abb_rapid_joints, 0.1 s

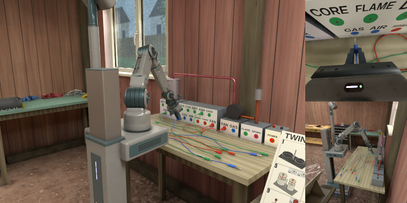R joints -36 48 -21 109 39 -1 -7, 626 149 48, 50 -7 -86, -12 -99 1, 12. Torso joints 569. Base. Camera -765 -890 522, 71 67 -19, 68 -73 -2
MoveAbsJ [-36.3,47.6,-21.1,108.9,39.0,-0.7,-7.2], vmax, fine, tool0;
g_MoveTo 12.0;
Set_torso [569.4];
Set_base [0.0,0.0,0.0];

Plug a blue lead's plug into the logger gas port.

MoveAbsJ [-35.8,48.8,-21.5,106.5,38.8,0.2,-7.2], vmax, fine, tool0;
g_MoveTo 7.9;
Set_base [-0.1,0.0,0.0];
